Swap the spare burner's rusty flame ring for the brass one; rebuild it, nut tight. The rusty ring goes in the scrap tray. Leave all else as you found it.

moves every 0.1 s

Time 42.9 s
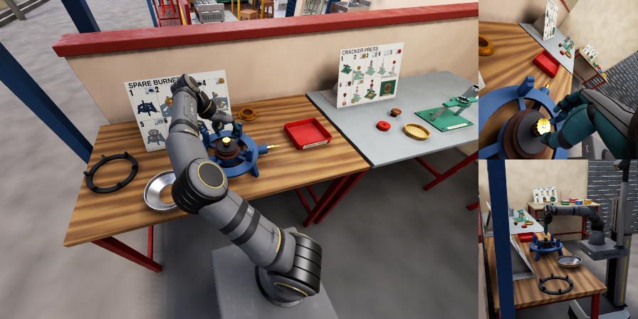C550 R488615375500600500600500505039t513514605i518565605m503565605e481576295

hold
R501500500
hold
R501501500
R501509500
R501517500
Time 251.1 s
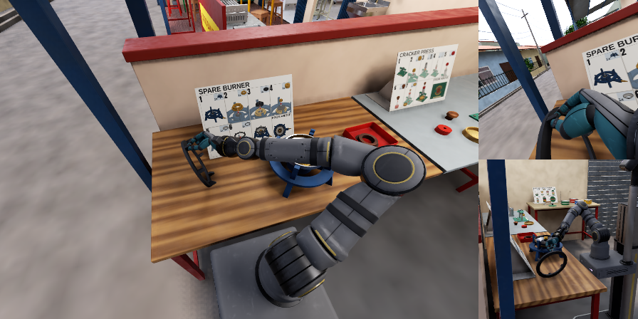C550 R460610354410539481479500598000t511538601i513553605m506538553e573572298

R515463504
R508446502
R504433501t511534474
R502425500t512533474i514450455
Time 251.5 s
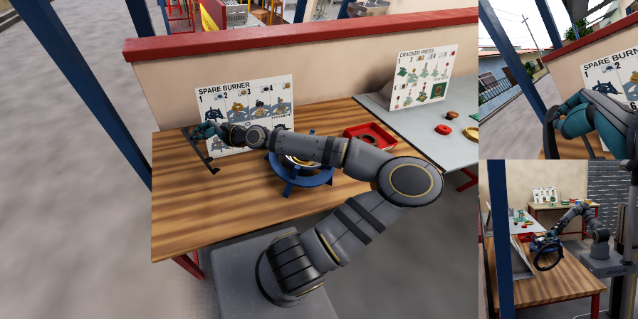C550 R464597355409536480479500598000t508540600i513554605m506538553e576571293

R505423502
R513427507
R526436515
R542452524500498501500
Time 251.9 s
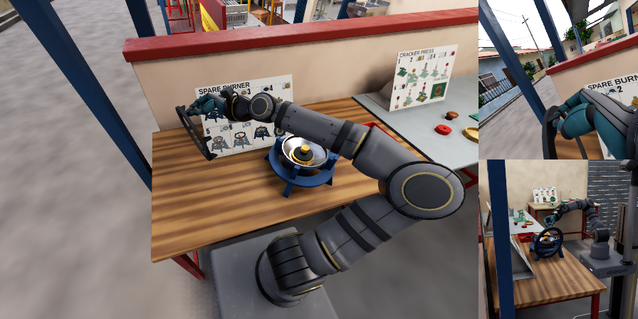C550 R467575357409536480479501598000t509540600i513554605m506538553e574565287

R556469532t513532475
R564483537500497500500
R567492539501497500500
R567496539501497500500
